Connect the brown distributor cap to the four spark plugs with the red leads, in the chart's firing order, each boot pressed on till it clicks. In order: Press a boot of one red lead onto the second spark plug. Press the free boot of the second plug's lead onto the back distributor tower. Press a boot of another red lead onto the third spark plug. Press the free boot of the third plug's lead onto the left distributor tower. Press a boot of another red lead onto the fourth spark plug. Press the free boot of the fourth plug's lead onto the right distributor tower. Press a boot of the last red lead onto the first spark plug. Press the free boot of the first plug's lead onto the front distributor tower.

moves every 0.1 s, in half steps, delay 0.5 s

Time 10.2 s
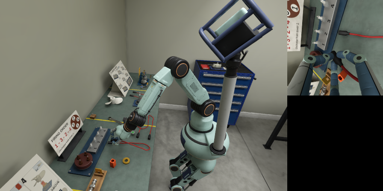C530 R457688433444581517572558463012t500488644i514504645m486505645e544572449

R527460511489528476500i478495488
R526460514489528476500
R525462517489528474500
R525462517487528475500m522493487
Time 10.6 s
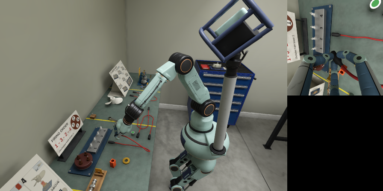C530 R463679436459589520570545444012t500488644i514504645m486505645e549568452

R524462519487526475500t500507496
R523462522489526476500
R521464524489528476500
R522464531488530479500t500507497
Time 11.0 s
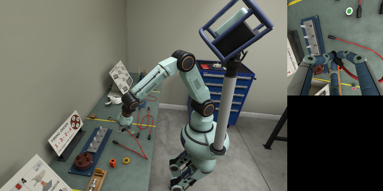C530 R470670438479596519563528427012t500488644i514505645m486505645e552565455

R519468536487532481500
R515474541486532486500
R505480545488532490500
R496490548488534491500i478495487
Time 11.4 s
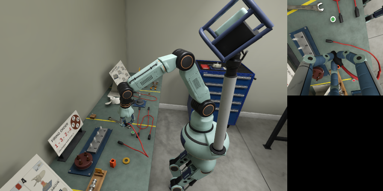C530 R476662442500599512550510414012t500488644i514505645m486505645e552565458

R488500549488536491500
R477508542489536493500
R467516533489536493500i477495487m523494486
R459520523491534493500
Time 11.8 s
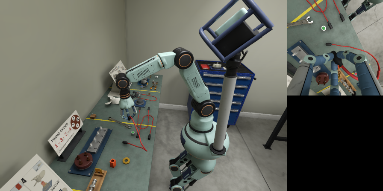C530 R480655450514599500528496404012t500488644i514505645m486505645e552564463

R452524513492536494500
R444526505496536499500t500506497i478496488m522494487
R439530496499536503500
R437532489503536508500m523494487
